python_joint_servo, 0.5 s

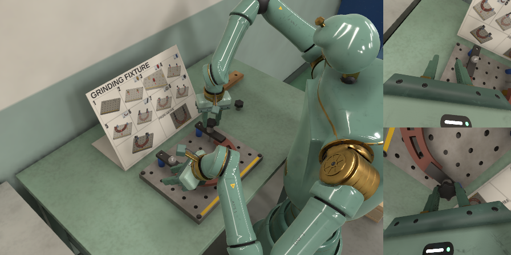R joints 132 17 -131 110 132 -64 156, 432 -89 122, 0 0 -100, 91 42 0, 35. L joints 44 46 -34 134 69 -104 -107, 507 198 157, 70 -19 -68, -27 -96 -1, 39. Torso joints 306. Base. Camera 351 804 960, 12 -71 -70, -98 -20 3
right.servo_j([2.299, 0.303, -2.283, 1.926, 2.311, -1.114, 2.717])
right.gripper.move(0.035)
left.servo_j([0.767, 0.800, -0.591, 2.332, 1.201, -1.813, -1.875])
left.gripper.move(0.039)
torso.move(0.306)
base.move(0.000, 0.000, 0.000)

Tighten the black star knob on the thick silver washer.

right.servo_j([2.341, 0.263, -2.340, 1.920, 2.351, -1.048, 2.953])
right.gripper.move(0.025)
left.servo_j([0.767, 0.799, -0.591, 2.330, 1.201, -1.813, -1.876])
